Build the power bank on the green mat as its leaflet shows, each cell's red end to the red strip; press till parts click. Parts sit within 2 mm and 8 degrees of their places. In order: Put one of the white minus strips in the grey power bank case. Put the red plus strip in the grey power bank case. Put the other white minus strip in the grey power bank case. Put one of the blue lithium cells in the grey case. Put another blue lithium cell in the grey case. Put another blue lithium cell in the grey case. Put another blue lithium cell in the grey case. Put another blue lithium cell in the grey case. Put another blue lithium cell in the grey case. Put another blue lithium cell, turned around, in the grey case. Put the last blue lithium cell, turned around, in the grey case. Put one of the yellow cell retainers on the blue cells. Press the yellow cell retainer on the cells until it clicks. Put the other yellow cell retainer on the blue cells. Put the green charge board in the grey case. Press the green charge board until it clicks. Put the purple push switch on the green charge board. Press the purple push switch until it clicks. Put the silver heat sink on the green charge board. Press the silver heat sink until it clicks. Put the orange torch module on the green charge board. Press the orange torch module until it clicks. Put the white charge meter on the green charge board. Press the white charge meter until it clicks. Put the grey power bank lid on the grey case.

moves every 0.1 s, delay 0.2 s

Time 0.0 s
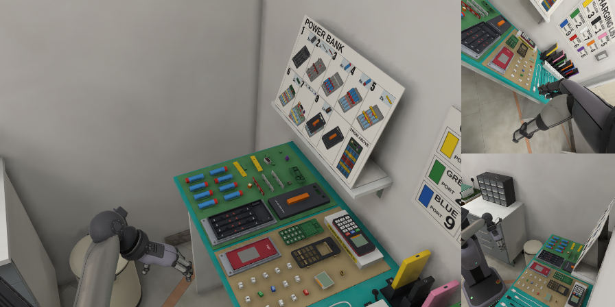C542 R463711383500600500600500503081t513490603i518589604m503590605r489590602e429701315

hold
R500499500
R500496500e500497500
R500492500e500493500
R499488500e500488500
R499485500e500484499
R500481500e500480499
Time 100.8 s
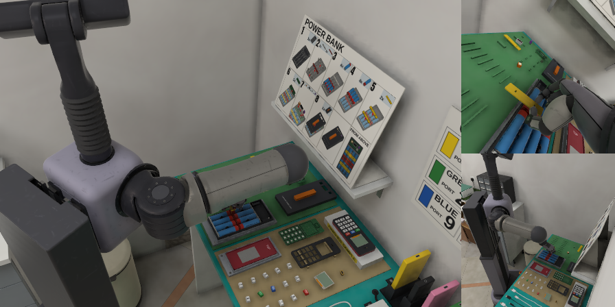C542 R499751457493598516592499540006t515525591i515549592m505537553r491536547e532660414

R495506484
hold
R499501499
hold
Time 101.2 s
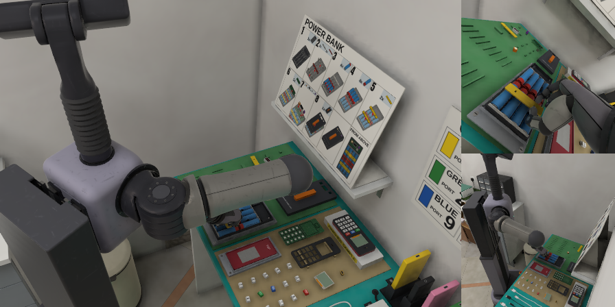C542 R497753449493598516592500540006t515525591i515549592m505537553r491536547e533663412

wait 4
R499499501
hold
hold
R499501501503500500500
R500503501508500499500
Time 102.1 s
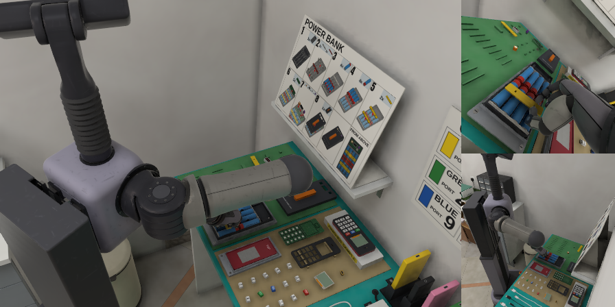C542 R497753449493598516592500540006t515525591i515549592m505537553r491536547e533663412

R500505500511500499500
R500506499
R499505500504500500500
R499505500
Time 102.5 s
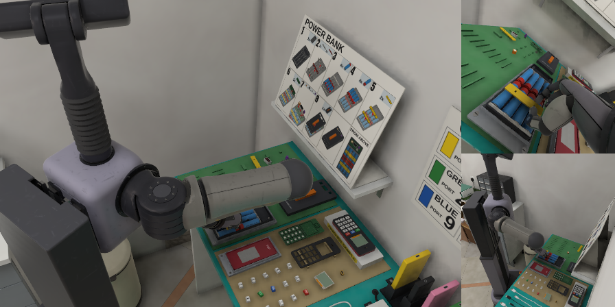C542 R498754449494596526592495540006t515525591i515549592m505537553r491536547e533666411

R499505500
R499499501
hold
R499497501
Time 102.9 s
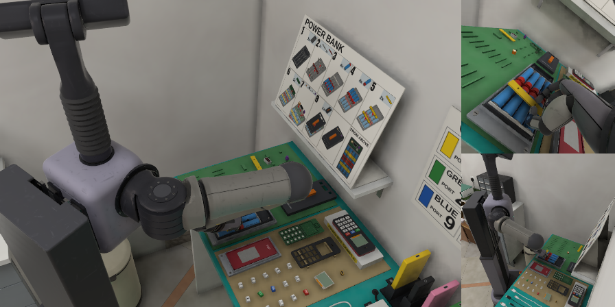C542 R498755449494596527592495540004t516527589i515549592m505537553r491536547e533667411

Rt499504499i501493496
hold
hold
R498497500
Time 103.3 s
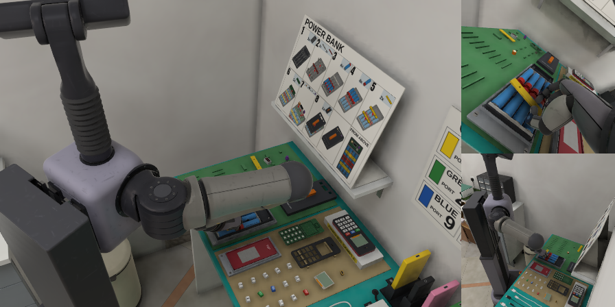C542 R498755449494596527592495540004t515527590i515549592m505537553r491536547e533666411

R498496500
R498496500
hold
hold
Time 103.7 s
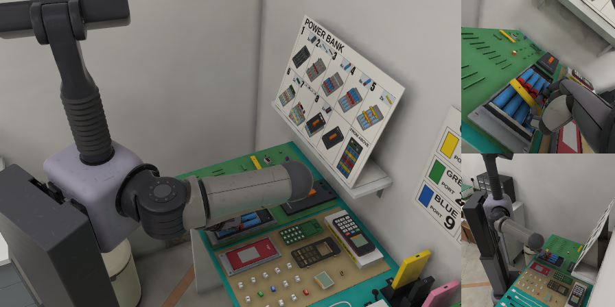C542 R498754449494596526592495540004t515527590i515549592m505537553r491536547e533666411

hold
R499499500499499498500
R499499500497499492500
R499498500495498487500
R498498501494498485500
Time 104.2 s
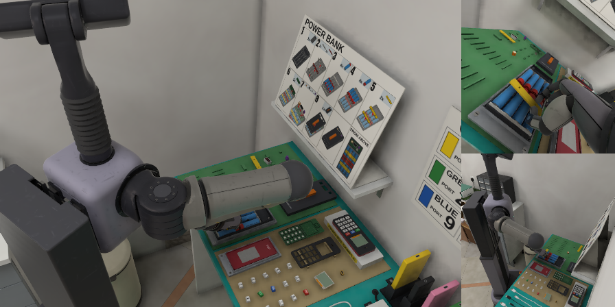C542 R498754449496597525591493540004t515527590i515549592m505537553r491536547e532666412

R498498501494498484500
R498498501495498484500
R498500500496498487500
R499502500
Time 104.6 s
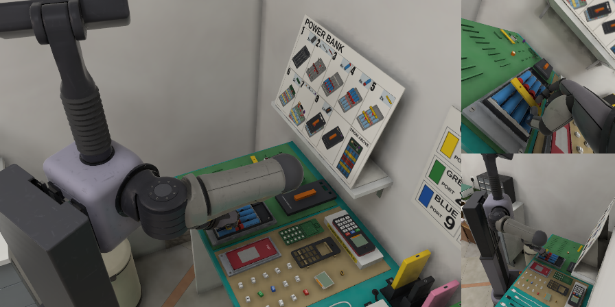C542 R498753449517597518587477544004t515526590i515549592m505537553r491536547e528669421

R499505500499500497500
R500506500
R499505500
R499505500
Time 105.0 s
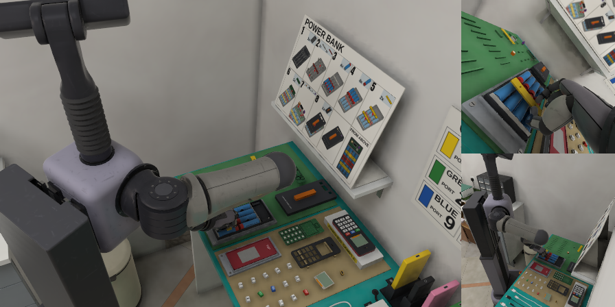C542 R498755449521596517585473545004t515526590i515549592m505537553r491536547e526672424

R499506500
R499499500
Rt500502501i502492495
hold
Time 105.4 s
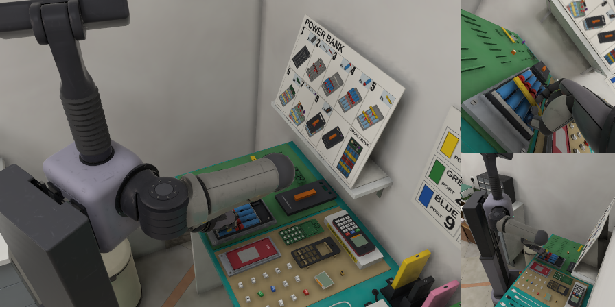C542 R498755449521596517585474545004t515527589i515550592m505537553r491536547e525672424

hold
Rt500505498i501494496
hold
R499499500
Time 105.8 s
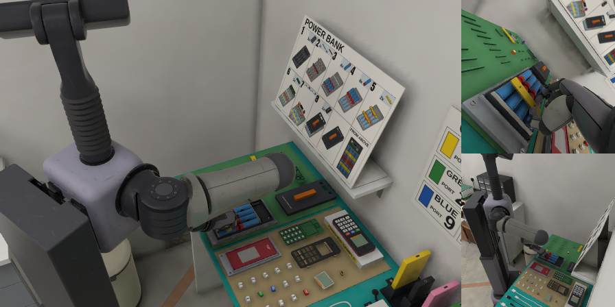C542 R498755449521596517585474545005t515525591i516548591m505537553r491536547e526672424

R499497501500500499500
R499495501
hold
hold
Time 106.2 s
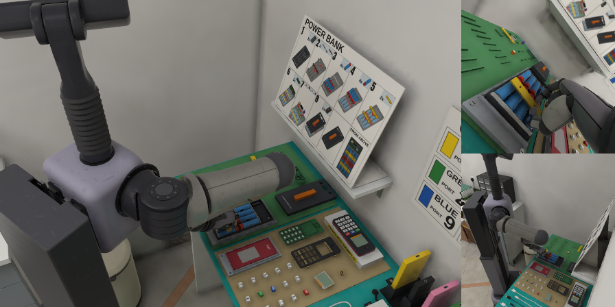C542 R498754449522596517585473545005t515525591i516548591m505537553r491536547e526672424

hold
R500499500499500500500
R500499500496501501500
R500499501492501502500
R500500501490502503500
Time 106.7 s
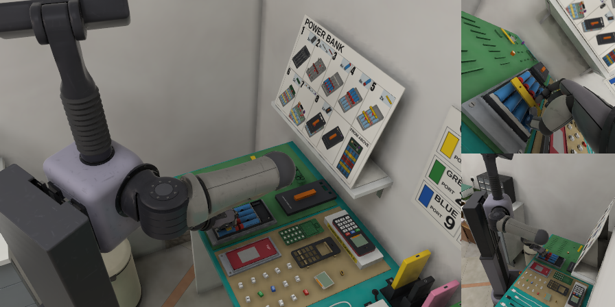C542 R498754449521597515585474545005t515525591i516548591m505537553r491536547e526671424

R500500501489502504500
R500501501491502503500
R500503501
R499505500
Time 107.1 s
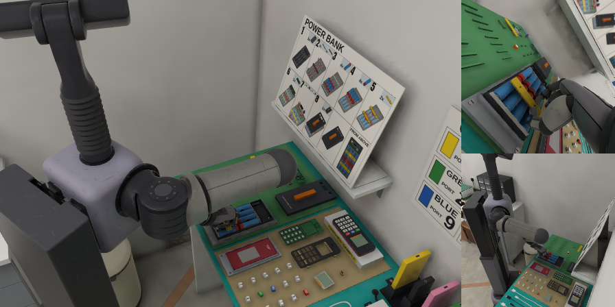C542 R498754449518598502587483546005t515525591i516548591m505537553r491536547e526668424

R499505500499500500500
R499499500500500500500
hold
hold
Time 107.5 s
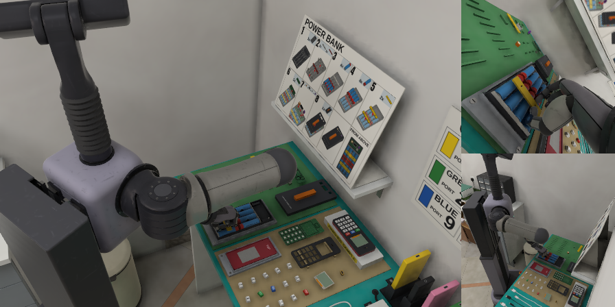C542 R498755449517598501588484546005t515526590i516549591m505537553r491536547e526668424

hold
hold
hold
hold
hold
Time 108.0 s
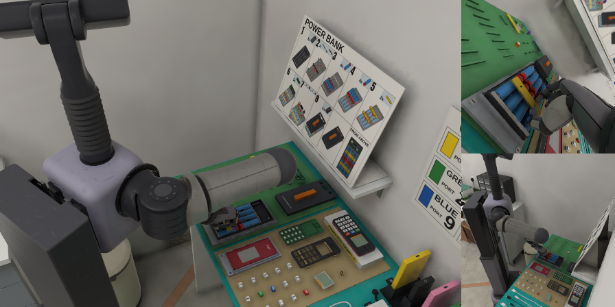C542 R498755449517598501588484545005t515526590i516549591m505537553r491536547e526668424

R498499499500499499500
R498499499500497499500
hold
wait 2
R498500501501499500500
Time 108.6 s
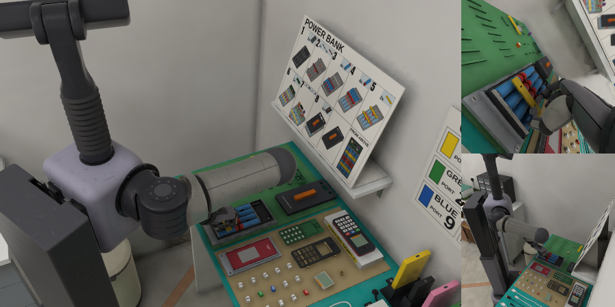C542 R498755449518598501586483548005t515526590i516549591m505537553r491536547e526668424

hold
R498500501501499500500
hold
hold
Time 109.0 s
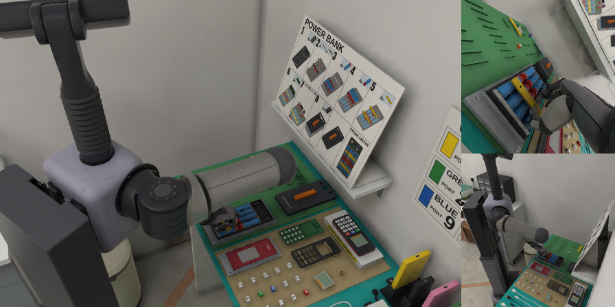C542 R498755449518598503586483548005t515526590i516549591m505537553r491536547e526668424

R499499500
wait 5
R500500500
hold
hold
R499500500
R499501500
hold
hold
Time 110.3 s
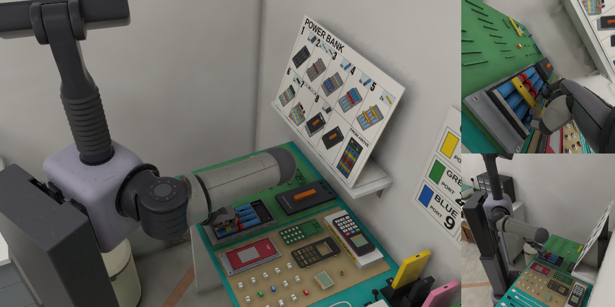C542 R498755449518598503586483549005t515526590i516549591m505537553r491536547e526668424

hold
Rt500504499i500496498
Rt500501499i500498499
R499500500t500499500i500501500
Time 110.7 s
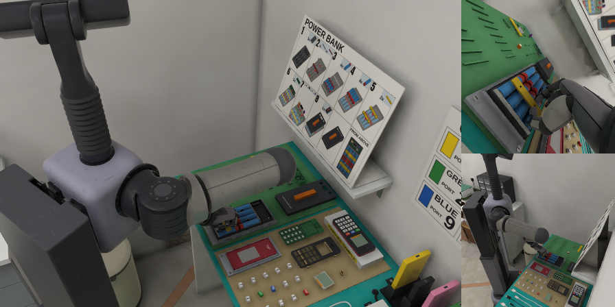C542 R498755449518598503586483549005t515526590i515549591m505537553r491536547e526668424

Rt500498500i500502500
R499500500500501499500t500496501i500504500
Rt500496500i500505500m500500501r500500501
Rt500499500m500499505r500499504
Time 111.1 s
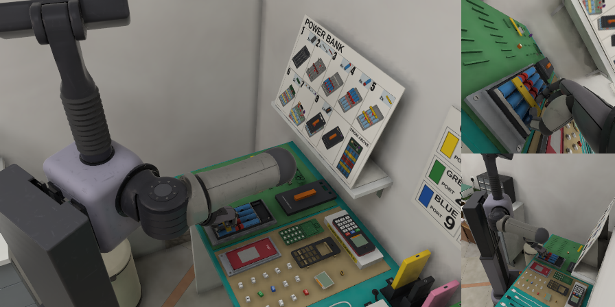C542 R498755449518598503586483548008t515523591i515551591m505537553r491536547e526669425

Ri499503500m500498506r501498505
Rm500499506r501498506
Rm500500505r500499505
hold
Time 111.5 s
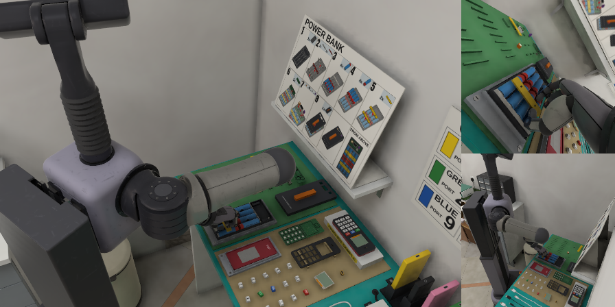C542 R498755449519598503586482548011t515522591i515555591m505536559r492534552e526669425

R500499500r500500502
R500498500
R500497500
R499496501500500501500m500500501
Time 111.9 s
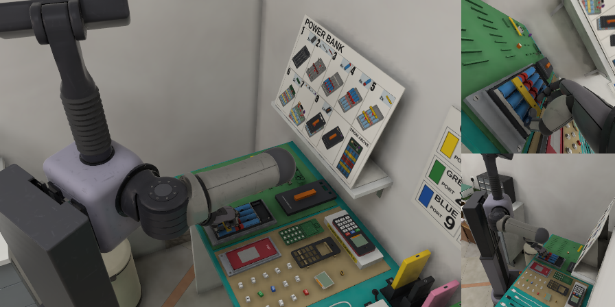C542 R498755449519598503586482548011t515522591i514556592m505536562r492533555e526669425

R498496503500501504500
R497498506499503507500
R496499508499504509500
R496499509498505509500
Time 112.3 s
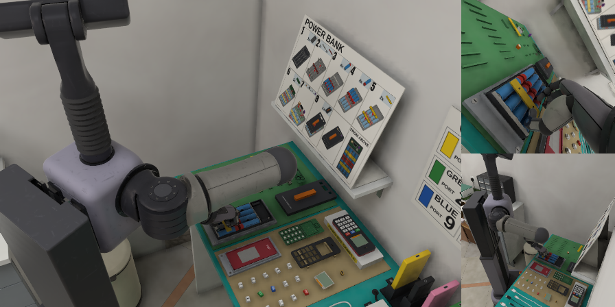C542 R497754450513599502588487546011t515522591i514556592m505536562r492533555e527667424

R496499510499505510500
R497500509499505509500
R498500506499503506500
hold
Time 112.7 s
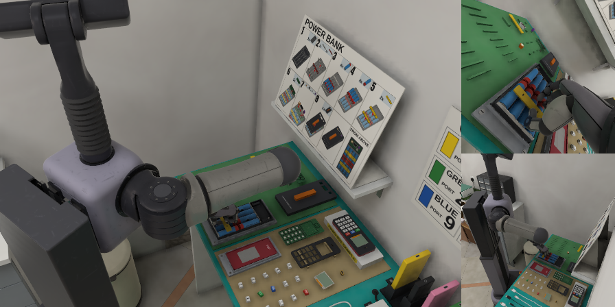C542 R496754453502600500591498541011t515522591i514556592m505536562r492533555e528665421

hold
hold
Rt500504500i501496500
Rt500505500i501495500
hold
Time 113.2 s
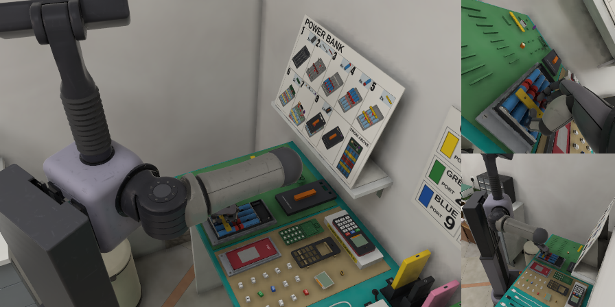C542 R496754454500600499592500540010t515523591i515555592m505536562r492533555e528665421

Rt500503500i500495500
Ri500495500
Ri500495500
Rt500502500i501495500
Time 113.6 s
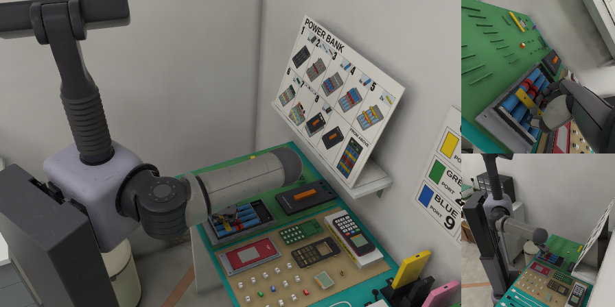C542 R496754454500600499592500540002t515528591i515549592m505536562r492533555e528665421

Rt500503500i501495500
Rt500504500
Rt500504500
Rt500504500
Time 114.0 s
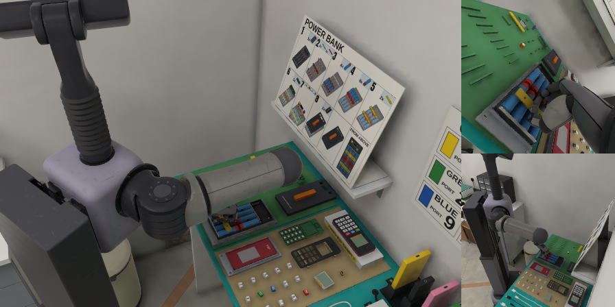C542 R496754454500600499592500540000t515530591i516543592m505536563r492533555e528665421

Rt500505500
Rt500501499i500499499
Rt500502498i500496498m500500499r500500499
Rt500502498m500500498r500500498
R499502500m500500497
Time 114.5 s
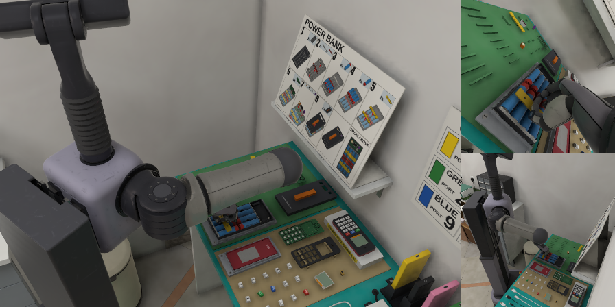C542 R496754454500600499592500540000t515533591i516542592m505536562r492533555e528665421

R499504500m500500497r500500498
R499506500r500501498
R499507501500500501500m500500498
R498508500t501508496i501493496
R498510500t502514492i502489492m500500498r500501498
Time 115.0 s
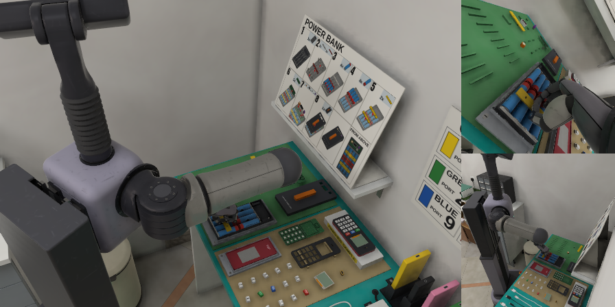C542 R496755454501600500592499540000t514533590i516542591m506536559r492534552e528666421

R498512500t503516491i503487491m500500497
R499514501r500500498
R500500501500500500500m500500497r500500498
R500500501499500500500t503515492
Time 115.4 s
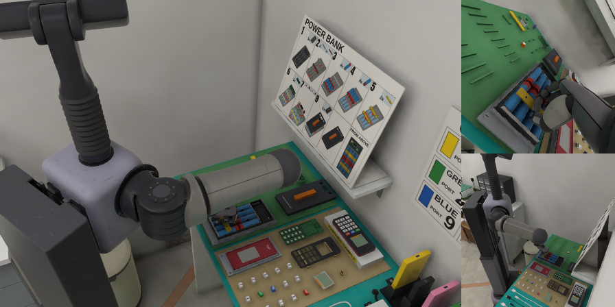C542 R496756454500600501592499540000t514534589i517541589m506536556r492535550e528666421

Rm500501498r500501498
hold
Ri503487490
Rm500501499r500501499
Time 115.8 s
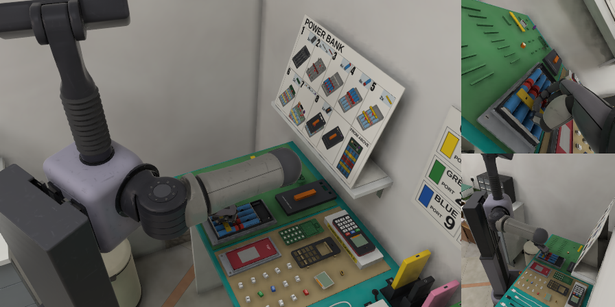C542 R496755454500600501592499540000t514534590i516541591m506537554r492536548e528666421

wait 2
R499501499499500500500t502510494i502492494m500499502r500499501
R499499500t501498499i500505499m500499505r500499504
R500491501t500489501i498514501m500499508r500498507
R502482506t500488501i498515501
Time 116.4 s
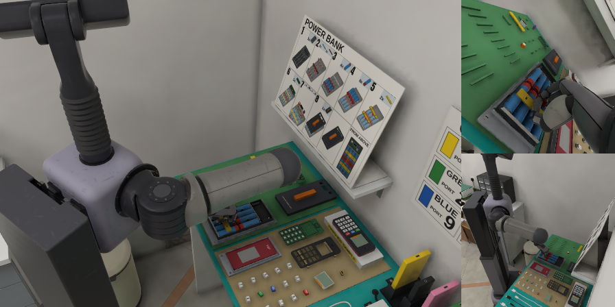C542 R496755454500600500592500540000t514534589i516542590m506537554r492536548e528666421

R508482522501500501500m500500505r500499504
R516490541503501502500r500499503
R522497555504502502500t500498500e497496506
R525501560504502502500e495500510
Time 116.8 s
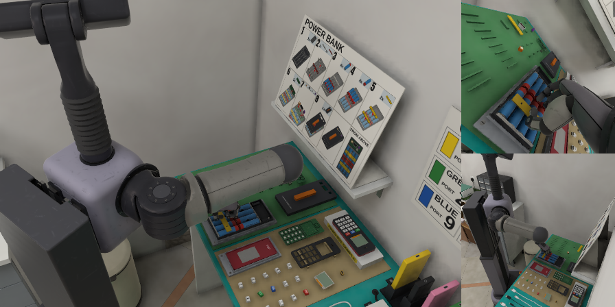C542 R498751458500600500592500540011t514523590i514556591m506537561r492534554e528661421

R525501561505502502500
R525501560505502502500
R524501560505502502500
R524501560505502502500e486512519
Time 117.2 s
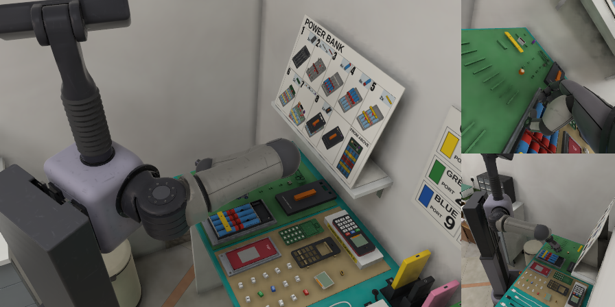C542 R508751483497600506593501537013t514522590i514557591m506537562r492534556e526661426

R525501560505502502500e484515520
R525502559505502501500e481518521
R523505555505501501500
R519508549504501501500
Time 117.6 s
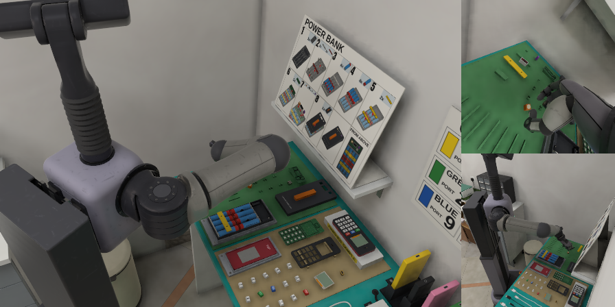C542 R516752502494599511594502535013t514522590i514557591m506537562r492534556e520666433

R515511538
R510513527
R505510515
hold
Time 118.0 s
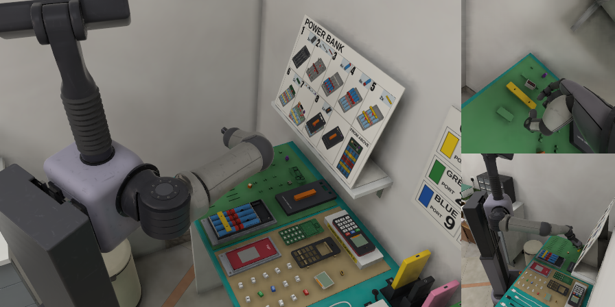C542 R523755520493599514594502534013t514522590i514557591m506537562r492534556e511674440

hold
hold
hold
hold
